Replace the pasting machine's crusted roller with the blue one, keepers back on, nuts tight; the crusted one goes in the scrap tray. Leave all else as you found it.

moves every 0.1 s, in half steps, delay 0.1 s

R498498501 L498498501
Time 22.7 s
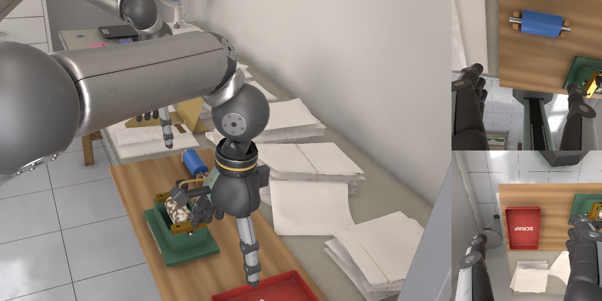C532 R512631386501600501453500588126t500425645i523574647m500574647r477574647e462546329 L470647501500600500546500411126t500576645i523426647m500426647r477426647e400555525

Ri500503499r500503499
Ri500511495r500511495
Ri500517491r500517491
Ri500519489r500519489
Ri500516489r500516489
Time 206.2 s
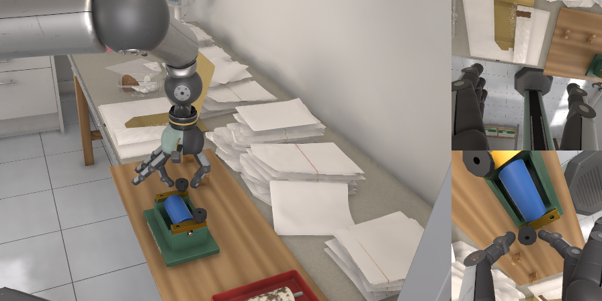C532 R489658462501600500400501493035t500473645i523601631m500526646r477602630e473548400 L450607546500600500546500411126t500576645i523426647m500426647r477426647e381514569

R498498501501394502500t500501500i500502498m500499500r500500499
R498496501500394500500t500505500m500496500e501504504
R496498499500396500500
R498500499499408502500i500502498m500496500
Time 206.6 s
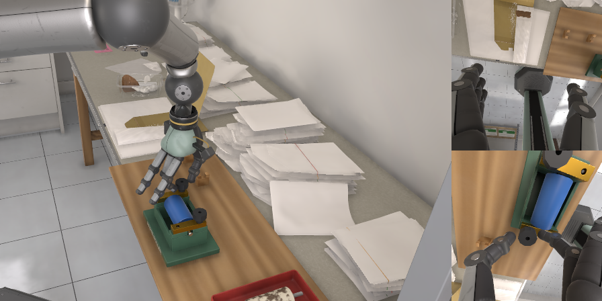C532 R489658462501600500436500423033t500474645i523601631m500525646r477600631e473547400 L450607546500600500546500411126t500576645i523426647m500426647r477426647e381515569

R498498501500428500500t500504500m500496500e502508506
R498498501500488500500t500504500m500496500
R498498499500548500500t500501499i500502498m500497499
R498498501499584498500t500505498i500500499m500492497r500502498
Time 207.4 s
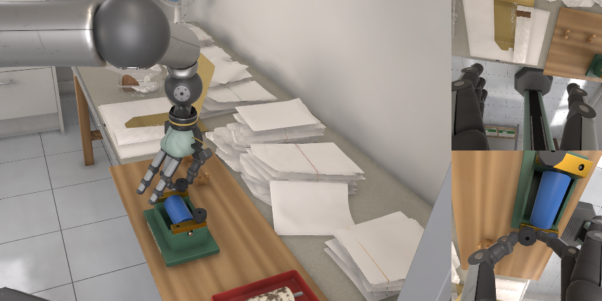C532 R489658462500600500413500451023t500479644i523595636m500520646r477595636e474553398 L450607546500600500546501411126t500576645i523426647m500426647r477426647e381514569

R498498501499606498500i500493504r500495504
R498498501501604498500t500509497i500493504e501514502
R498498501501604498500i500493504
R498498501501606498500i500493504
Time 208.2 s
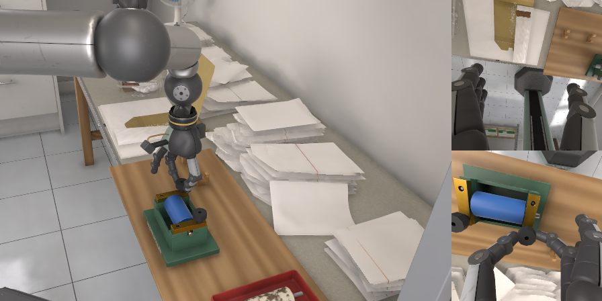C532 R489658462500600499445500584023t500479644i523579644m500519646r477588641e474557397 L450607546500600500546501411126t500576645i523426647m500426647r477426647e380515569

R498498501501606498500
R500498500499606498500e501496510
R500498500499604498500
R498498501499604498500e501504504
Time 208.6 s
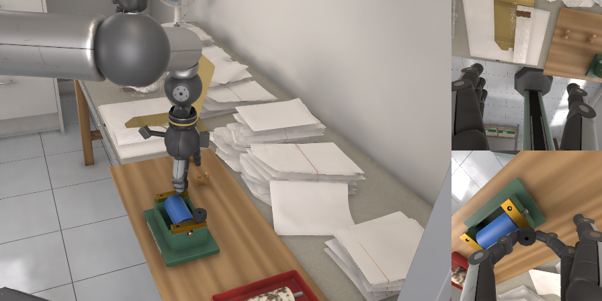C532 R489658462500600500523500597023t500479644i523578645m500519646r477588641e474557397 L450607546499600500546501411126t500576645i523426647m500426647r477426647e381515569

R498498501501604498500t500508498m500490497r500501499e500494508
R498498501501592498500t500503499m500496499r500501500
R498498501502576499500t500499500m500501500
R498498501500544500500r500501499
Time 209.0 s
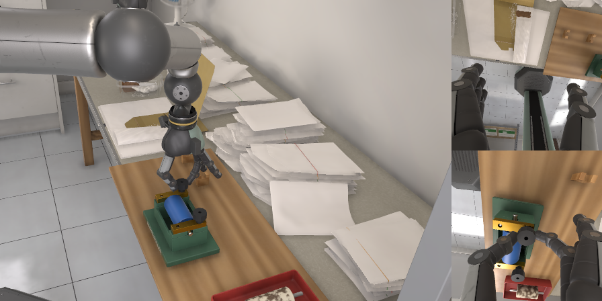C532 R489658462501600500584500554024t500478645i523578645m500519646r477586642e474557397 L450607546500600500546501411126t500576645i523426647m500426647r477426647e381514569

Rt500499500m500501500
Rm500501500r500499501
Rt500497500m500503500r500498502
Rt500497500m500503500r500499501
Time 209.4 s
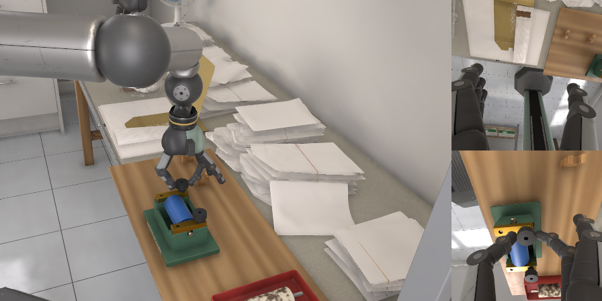C532 R489658462500600500593500537027t500476645i523578645m500521646r477587641e474558396 L450607546499600500546501411126t500576645i523426647m500426647r477426647e381514569

R498498499500492500500t500497500r500501500
R498498499500466500500i500510495m500502500r500508495e500490508
R498498501500436500500i500515491m500502500
R498498501501414502500i500516491r500511491
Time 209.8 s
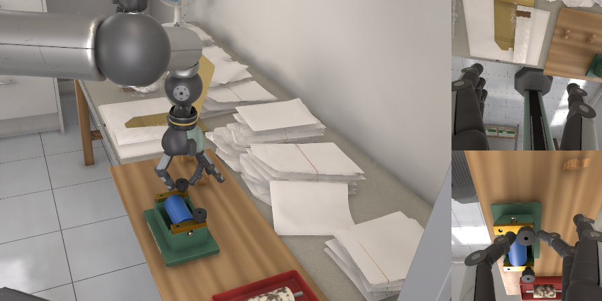C532 R489658462500600500588500548033t500473645i523580644m500524646r477588641e474557397 L450607546499600500546501411126t500576645i523426647m500426647r477426647e381514569

R498500499499400502500i500513491r500509493e500482515
R500498500500396500500i500510492m500501500
R498498501500394500500i500504497
R498498499501394502500i500508493
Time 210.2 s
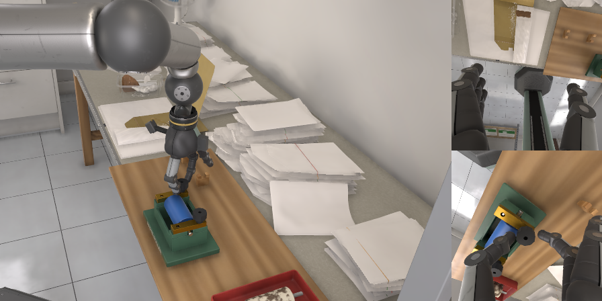C532 R489658462500600500535500594035t500473645i523596635m500525646r477595635e474553398 L450607546499600500546501411126t500576645i523426647m500426647r477426647e380515569

R498498499499394502500i500507494r500504497e500480515
R498498501500394500500i500503497
R498498501500396500500r500504497e498480517
R498498499499394502500r500504496
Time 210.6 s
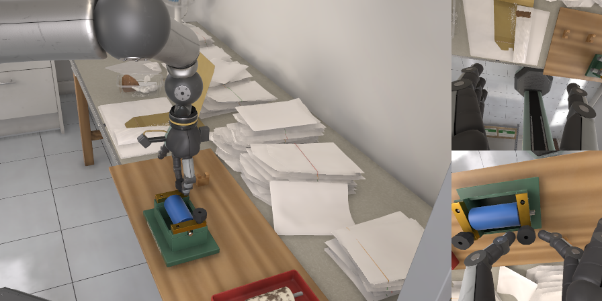C532 R489658462501600500456500590035t500473645i523603629m500526646r477599633e474550400 L450607546500600500546501411126t500576645i523426647m500426647r477426647e381514569

R498498499499394502500e500498508
R498498499501394502500r500503497
R498498499501396502500r500503498e502510499
R498498501500394500500
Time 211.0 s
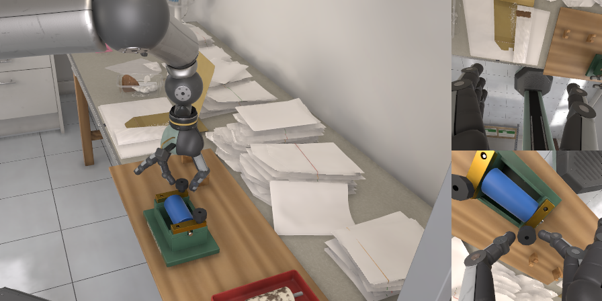C532 R489658462500600500405500531035t500473645i523602629m500526646r477599632e473547401 L450607546499600500546500411126t500576645i523426647m500426647r477426647e380515569

R498500501500394500500
R498498501500392500500e501502502
R498498499499392502500t500502500m500499500r500501499
R498498499499396502500t500505500m500496500e502506506
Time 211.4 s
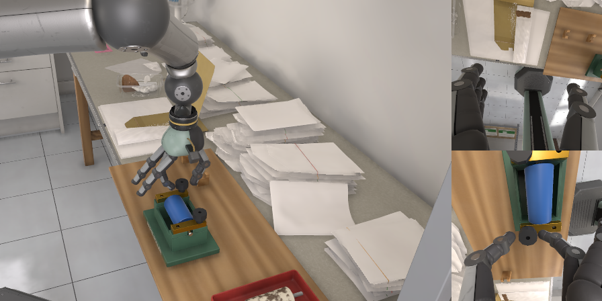C532 R489658462501600500412501452035t500473645i523602629m500526646r477602630e473548401 L450607546500600500546500411126t500576645i523426647m500426647r477426647e381515569

R498496501500398500500t500505500
R498500499500410500500t500505500m500496500
R498498501500432500500t500505500m500496500e501504504
R498498501500494500500m500496500e504526491
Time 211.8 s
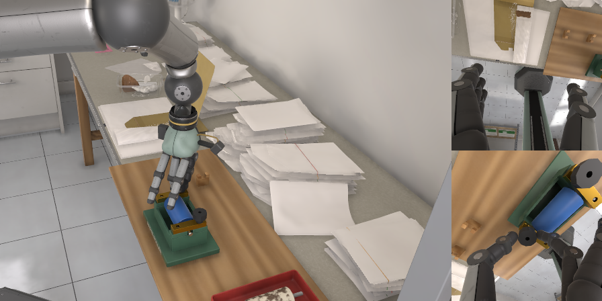C532 R489658462501600500468500405027t500477645i523602629m500522646r477603629e473547401 L450607546500600500546501411126t500576645i523426647m500426647r477426647e381515569

R498498501500552500500t500502499m500497499e504528491
R498498501500586500500t500505498i500497503m500491497r500497503
R498498501501602498500t500509497i500494505m500485495r500494505
R498498501501604498500t500510496i500494505m500484494r500494505e501512498
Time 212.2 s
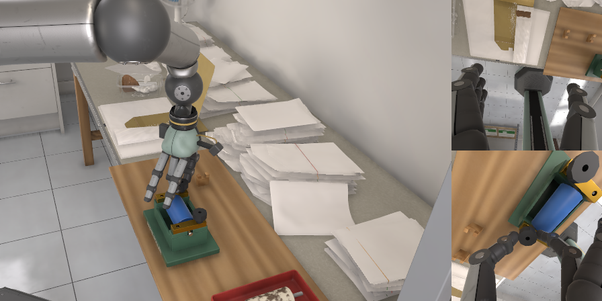C532 R489658462500600499445500416024t500479645i523602630m500521646r477602629e474552399 L450607546499600500546501411126t500576645i523426647m500426647r477426647e380515569

R498498501499604498500t500510496i500494505m500483494r500494505
R498498501499604498500i500494505r500494505e502510506
R496498501501608498500t500510497i500493505r500494505
R496496501501608498500r500494504
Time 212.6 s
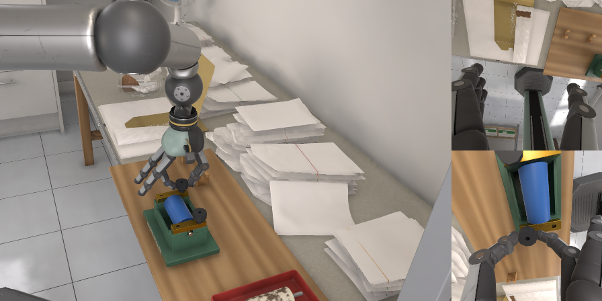C532 R489658462500600499402500480023t500480644i523595636m500520646r477595635e474554398 L450607546500600500546501411126t500576645i523426647m500426647r477426647e381515569

R499496502500606500500
R499498502499606498500i500496503r500497502e502500506
R499498502501606498500i500495503r500496503e500492508
R499498502501604498500i500497502r500496503
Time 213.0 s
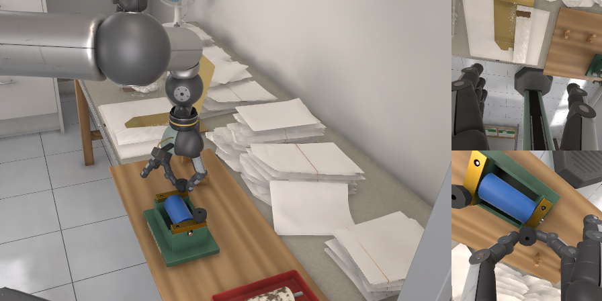C532 R489658462500600499418500558023t500480645i523589640m500520646r477589640e474557397 L450607546499600500546501411126t500576645i523426647m500426647r477426647e381515569

R499498502499606498500i500499500m500485495r500499501e502506506
R499498502499606498500i500499500r500502499
R499498502501606498500e500492506
R501498502501604498500i500496502
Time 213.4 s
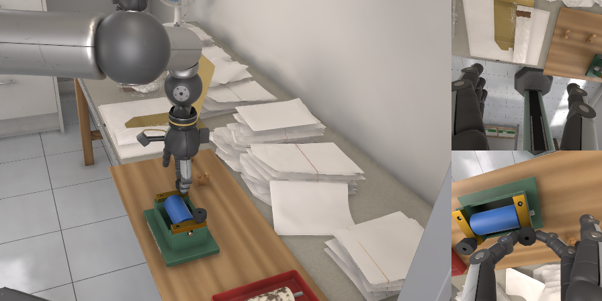C532 R489658462500600499485501599023t500479645i523585642m500520646r477587641e474558397 L450607546500600500546501411126t500576645i523426647m500426647r477426647e381514569

R501496502499606498500e502504506
R501498502499608498500i500496502e502498506
R501498502501604498500t500508498i500498501m500490497e500496508
R501498502501590498500t500503499i500501499m500497499
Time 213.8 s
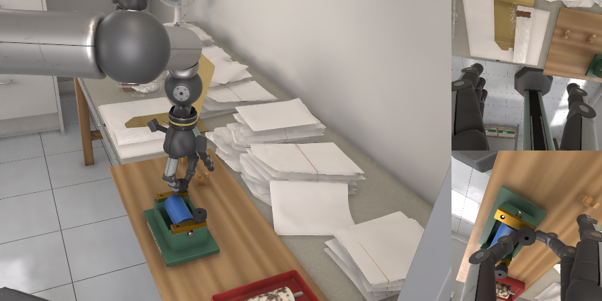C532 R489659462500600499561501579022t500479645i523582644m500519646r477589640e474557397 L450607546500600500546501411126t500576645i523426647m500426647r477426647e381515569

R500498500501564498500t500500499i500502499m500501500
R498498501500506500500t500500499
R498498501500450500500m500501500
R498498501500414500500t500499500m500501500e500484508
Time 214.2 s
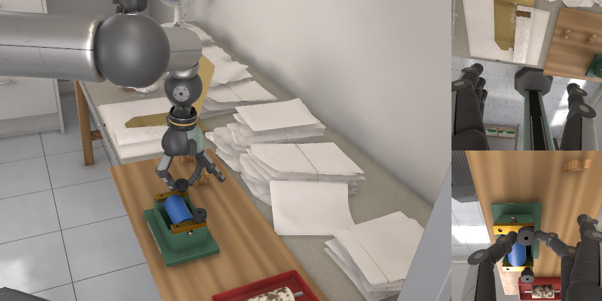C532 R489658462500600500588500548026t500477645i523583643m500520646r477589640e474558397 L450607546500600500546501411126t500576645i523426647m500426647r477426647e381515569

R498498501501400502500t500497500m500504500
R499498498499396502500t500495500i500507496m500505500r500505496
R499498498498394501500i500513492r500507495e500480515
R498498499500394500500i500513491r500508494
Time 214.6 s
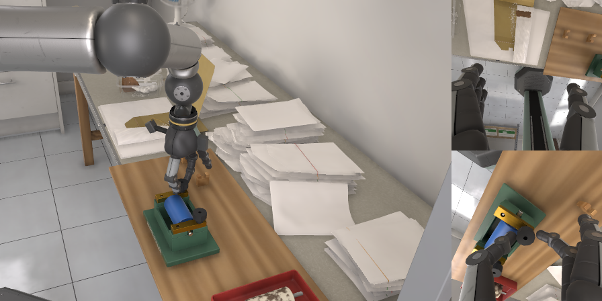C532 R489658462500600500535500594032t500474645i523584642m500524646r477589640e474555398 L450607546500600500546501411126t500576645i523426647m500426647r477426647e381515569

R498498501501394502500t500499500i500510492r500509493
R498498499499394502500t500501500i500508493r500505496e499480513
R498498501500394500500i500506495
R498498501500394500500i500504497r500503497
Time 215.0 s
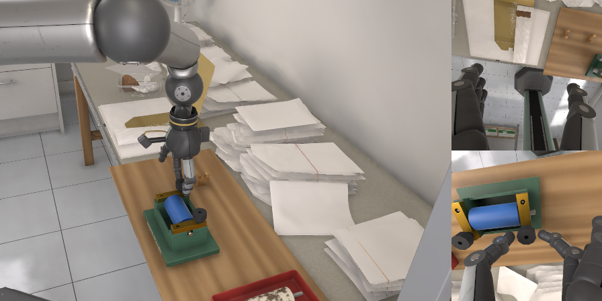C532 R489658462500600500456500590036t500472645i523598632m500526646r477599632e474550400 L450607546499600500546501411126t500576645i523426647m500426647r477426647e381515569

R498500499499396502500
R498498499499396502500r500503497e501498510
R498498501501396502500
R498498499501394502500e501506504
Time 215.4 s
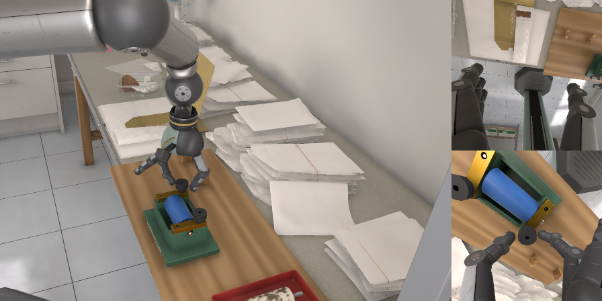C532 R489658462500600499405500531036t500472645i523603629m500526646r477599632e473548401 L450607546500600500546501411126t500576645i523426647m500426647r477426647e381515569

R498498499500394500500
R498498499500394500500r500504496e501504502
R498498501501394502500t500503500m500499500r500503497
R498500501499394502500t500506500m500496500e502502506
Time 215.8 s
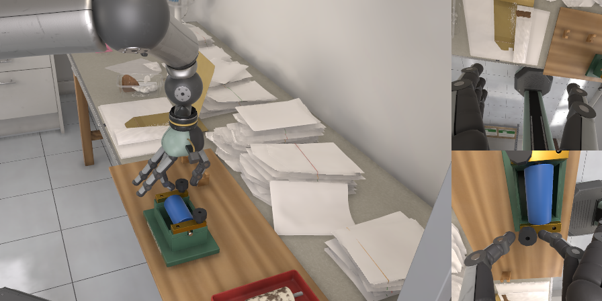C532 R489658462501600500412500452036t500472645i523603629m500526646r477600632e473548401 L450607546499600500546501411126t500576645i523426647m500426647r477426647e380515569

R498498501500400500500e502508506
R498498499500412500500t500506500m500496500r500503497
R498498499500428500500m500496500
R496498501500460500500t500500499m500496500
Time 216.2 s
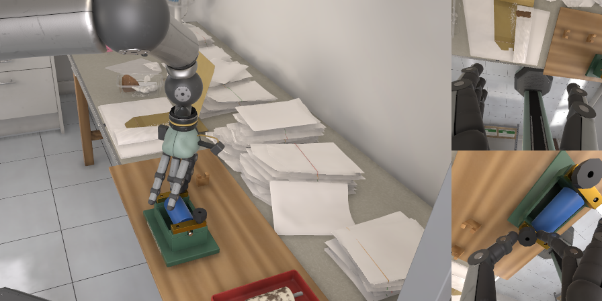C532 R489659462501600500469500405027t500478645i523603629m500522646r477599632e473548401 L450607546499600500546501411126t500576645i523426647m500426647r477426647e380515569

R496498501500486500500t500503499m500497499r500503497
Rt500507498i500497502m500491497r500501499
Rt500511497i500494505m500485495r500498502
R498498501500508500500t500511496i500494505m500485494r500495504
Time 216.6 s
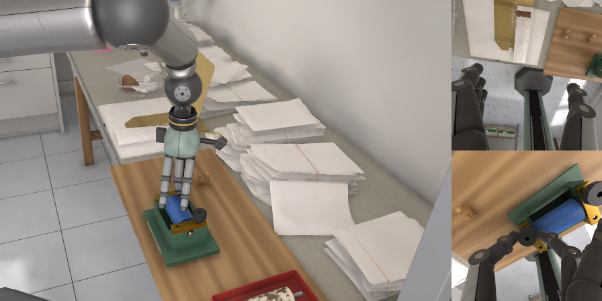C532 R489658462501600500487500401024t500479645i523602630m500521646r477598633e473547401 L450607546500600500546501411126t500576645i523426647m500426647r477426647e380515569

R498498499500534500500t500511496i500494505m500484494r500494504
R498498499500564500500i500494505r500494504
R498498499499588498500i500493505r500494504
R498496501501602498500i500493504r500493504
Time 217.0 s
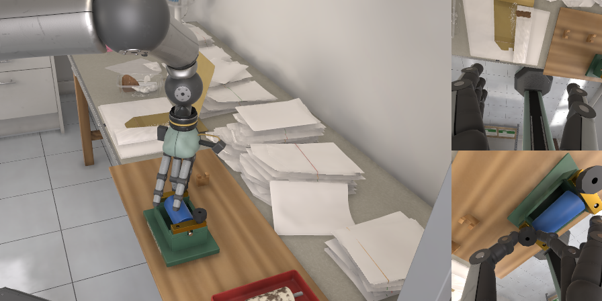C532 R489659462500600500462500407022t500480645i523595636m500520646r477592638e473549400 L450607546499600500546501411126t500576645i523426647m500426647r477426647e380515569

R498498501501606498500
R498498501499606498500i500494503r500495503e502514501
R498496501499606498500i500493504r500495503
R497496503499608498500
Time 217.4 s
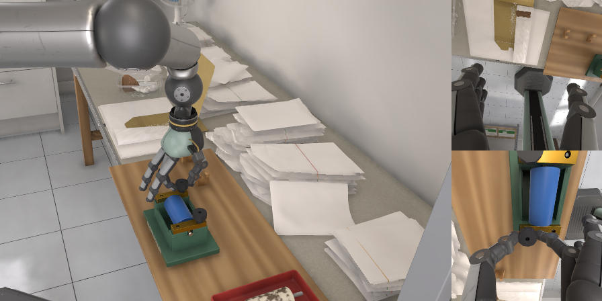C532 R489659462500600500408500461022t500480645i523587641m500520646r477585642e474553398 L450607546500600500546501411126t500576645i523426647m500426647r477426647e380515569

R497498503501604498500i500494503
R499498502501604498500
R499496502501608498500e501514502
R499496502501604498500e500494508
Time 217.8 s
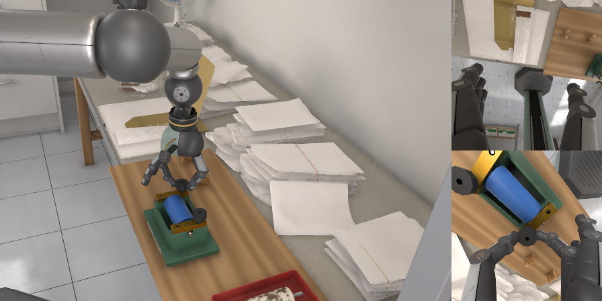C532 R489659462500600499409501540022t500480645i523579644m500520646r477581644e474557397 L450607546500600500546501411126t500576645i523426647m500426647r477426647e381515569

R499496502501606498500
R499498502501606498500e501504502
R499498502499606498500e501494512
R501496504499606498500
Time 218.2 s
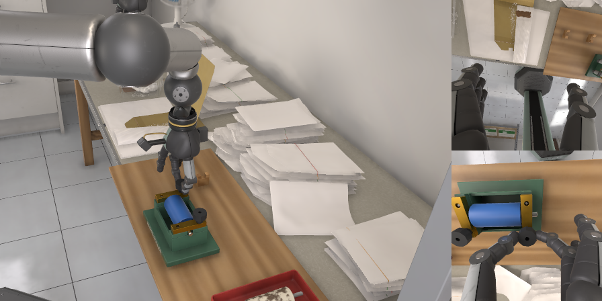C532 R489659462501600500466500594022t500480645i523579645m500520646r477581644e474558396 L450607546500600500546501411126t500576645i523426647m500426647r477426647e381515569

R501496504501604498500e501508502
R501496502501604498500e501494502
R501496502501604498500e500494508
R501498502499602498500t500508498i500499500m500490497
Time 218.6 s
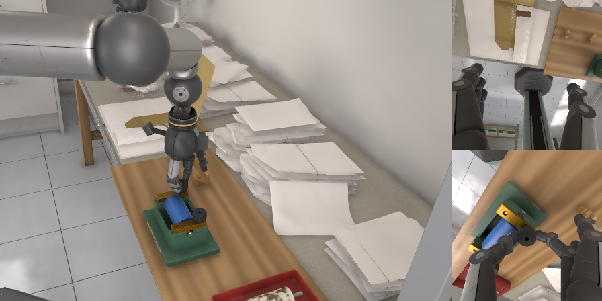C532 R489659462500600500544500590022t500479645i523579645m500520646r477581644e474557397 L450607546499600500546501411126t500576645i523426647m500426647r477426647e381515569

R500496500499592498500t500503499m500497499
R500496500501566498500t500500499i500501500m500501500
R500498500502506499500t500500499i500501500e499498504
R498498501500450500500t500500499m500501500e501484510
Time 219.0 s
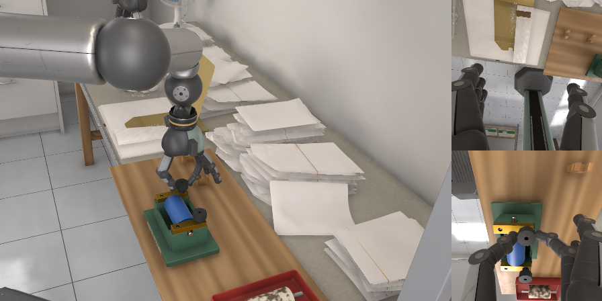C532 R489659462501600500590500544025t500478645i523578645m500520646r477581644e474560396 L450607546499600500546501411126t500576645i523426647m500426647r477426647e381515569

R498496501498414501500m500502500
R498498501501398502500t500498500m500504500
R499500498501394502500t500497500m500504500
R499498498500394500500m500502500e499482513
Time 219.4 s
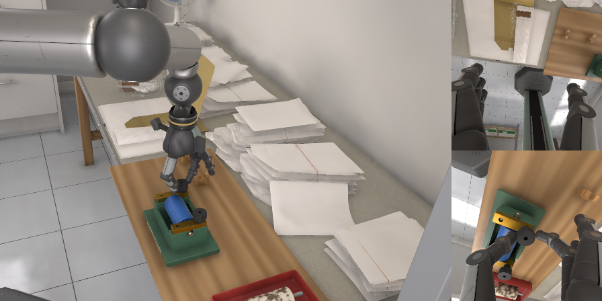C532 R489659462500600500553500585029t500475645i523579645m500522646r477581644e474556397 L450607546500600500546500411126t500576645i523426647m500426647r477426647e381515569

R498498501498394501500t500497500i500508496r500507496
R496498499499394502500t500499500i500514492m500501500r500512493
R496498499501396502500t500499500i500517489r500516489e499482513
R498498499500394500500i500513491m500501501r500513490
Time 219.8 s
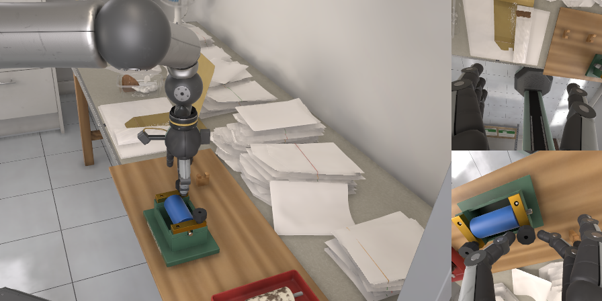C532 R489659462500600500475500597034t500473645i523586641m500524646r477587641e474553399 L450607546499600500546501411126t500576645i523426647m500426647r477426647e380515569

R500498500500394500500i500510492r500508494
R498500499499396502500i500507495r500506495e498482517
R498498501499394502500e499490513
R498496501501396502500r500502498
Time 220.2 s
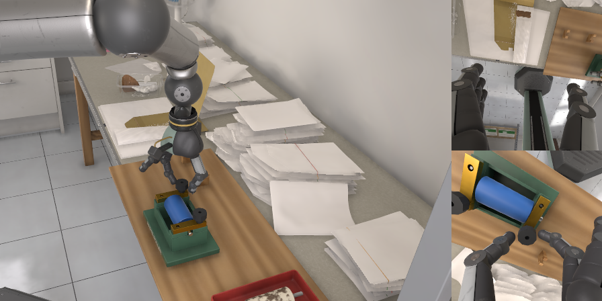C532 R489659462500600500413500549036t500472645i523600631m500526647r477600631e473548401 L450607546499600500546501411126t500576645i523426647m500426647r477426647e381515569

R498498499501394502500i500501499e501500502
R498498499500394500500r500501499e502510499
R498500499500394500500
R498498501499394502500t500502500m500497500
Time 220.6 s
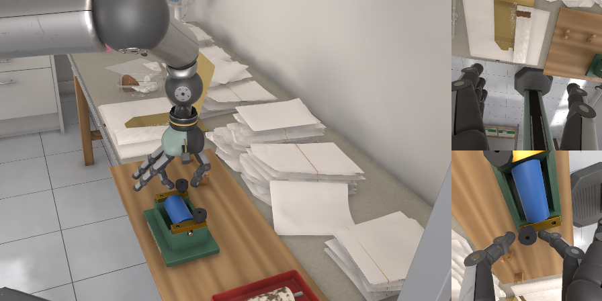C532 R489658462500600500404500471036t500472645i523602629m500526647r477602630e473548400 L450607546500600500546501411126t500576645i523426647m500426647r477426647e380515569

R499496502500396500500t500505500m500494500e501504504
R498498501500400500500t500505500
R497500497501408502500t500505500m500499500
R498498501501434502500t500505500
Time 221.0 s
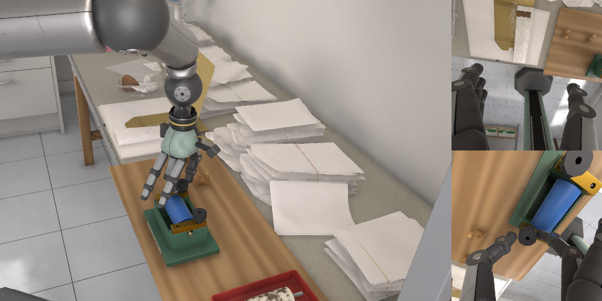C532 R489659462501600500453500412029t500476645i523603629m500522647r477602629e473548401 L450607546500600500546500411126t500576645i523426647m500426647r477426647e381515569

R498498501500494500500t500503499i500499501m500493498r500499501
R498498501499552498500t500506498i500495505m500486496r500495504
R498498499499586498500t500510496i500494505m500481493r500494505
R498498501499600498500i500494505m500483494r500494505
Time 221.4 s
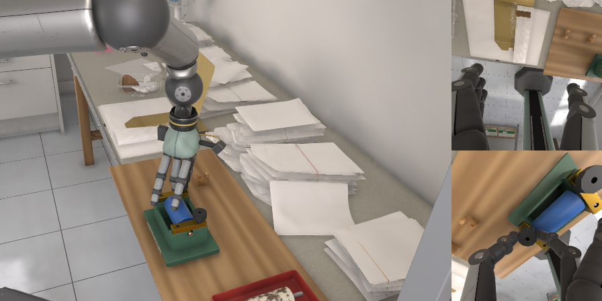C532 R489659462500600500461500408024t500479645i523601630m500521647r477601630e473548401 L450607546500600500546500411126t500576645i523426647m500426647r477426647e381515569

R498498501501604498500t500510496i500494505m500483494r500494505
R498498501501604498500t500510497i500494505r500493505
R499498502499604498500i500493505r500493505e502510499
R499498502499604498500r500493504
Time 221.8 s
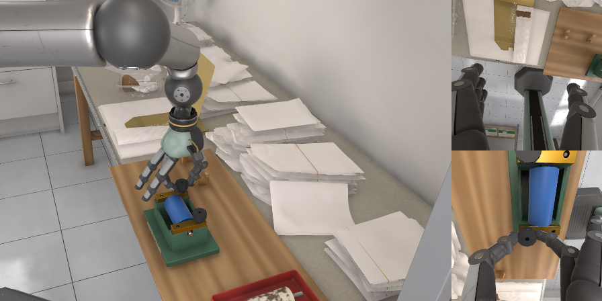C532 R489659462500600500408500462023t500479644i523594636m500520646r477593637e474553398 L450607546500600500546501411126t500576645i523426647m500426647r477426647e381515569

R499498502501608498500r500493504e501512504
R499498502501606498500i500497502r500493504
R499498502501606498500i500496502r500493504
R499498502501606498500
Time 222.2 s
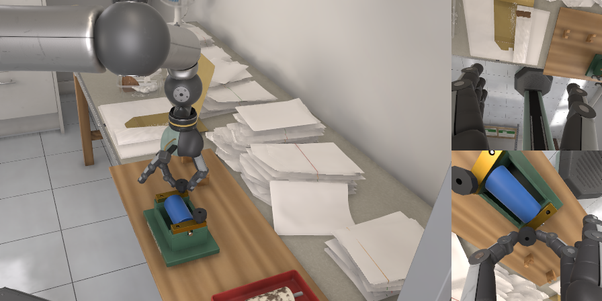C532 R489659462500600500408501540023t500479645i523589640m500520647r477585642e474555397 L450607546500600500546501411126t500576645i523426647m500426647r477426647e381515569

R501496502499606498500e501510504
R501498502499608498500i500497502r500498501e502502506
R501498502499608498500i500496502e501490510
R501498502501606498500
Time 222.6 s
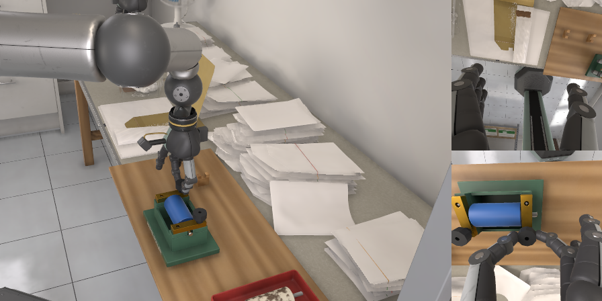C532 R489659462500600499465501594022t500479645i523585642m500519646r477580644e474558397 L450607546500600500546501411126t500576645i523426647m500426647r477426647e381515569

R501498502501604498500e501506502
R501498502499606498500i500498501r500499500e502496506
R501498502499606498500e502494506
R500498500499604498500t500507497m500489496
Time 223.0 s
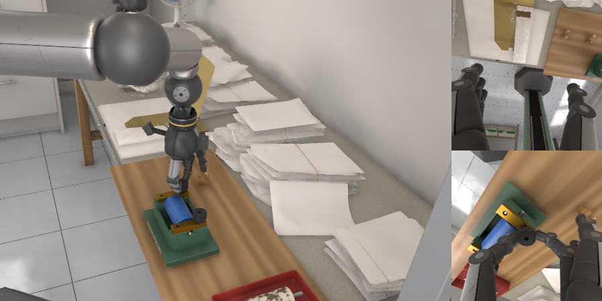C532 R489659462500600500543500590022t500479645i523581644m500519646r477579645e474557397 L450607546500600500546501411126t500576645i523426647m500426647r477426647e381515569

R500498500499594498500t500502499i500501500m500497499r500501500
R500498500499572498500t500501500m500501500e501506504
R499498498501540498500t500501500
Rt500500499m500501500
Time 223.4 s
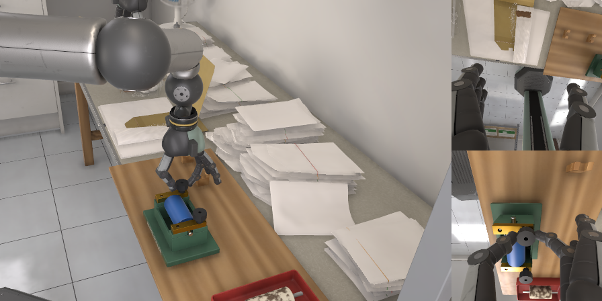C532 R489659462500600499592500539025t500477645i523581644m500520647r477580645e474559396 L450607546499600500546501411126t500576645i523426647m500426647r477426647e381515569

R498498501500500500500t500500499m500501500
Rt500497500m500504500
Rt500495500i500508495m500505500r500508495
R496498501500494500500t500495500i500510494r500513492
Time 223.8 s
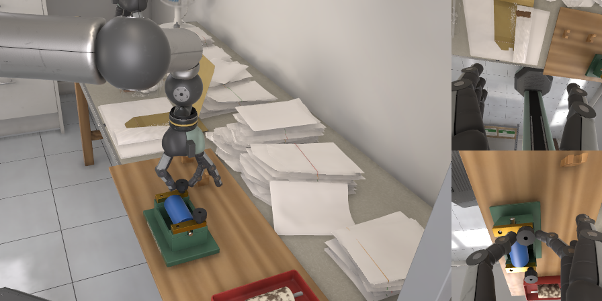C532 R489659462500600500593500537028t500475645i523581644m500521647r477580645e474559396 L450607546500600500546501411126t500576645i523426647m500426647r477426647e381515569

R496498501500466500500t500498500i500515489r500514492
R498498499500436500500i500514490r500514490
R498498499500412500500i500511492m500501500r500511492
R498498499499400502500i500506495e501480510
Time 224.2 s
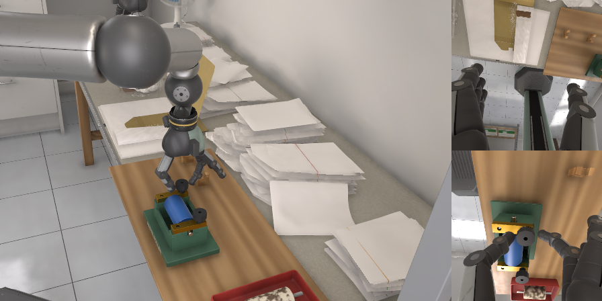C532 R489659462501600500580500559036t500472645i523596635m500525647r477595636e474558396 L450607546499600500546501411126t500576645i523426647m500426647r477426647e381515569

R498498501499396502500i500502498r500504496
R498498501500396500500i500503498
R498498499501392502500e499482513
R498498499499394502500
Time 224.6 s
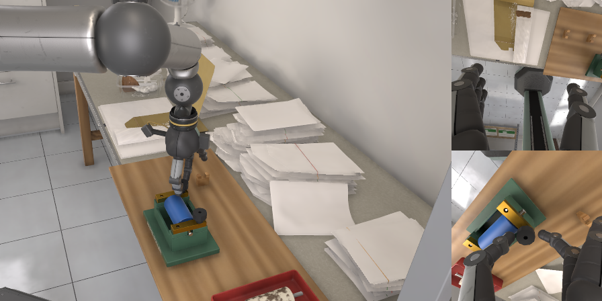C532 R489659462501600500515500599036t500472645i523600632m500526647r477601630e474555398 L450607546499600500546500411126t500576645i523426647m500426647r477426647e380515569

R498498501500396500500i500501499
R498498501500396500500
R498498499499394502500e498478517
R498498499499396502500
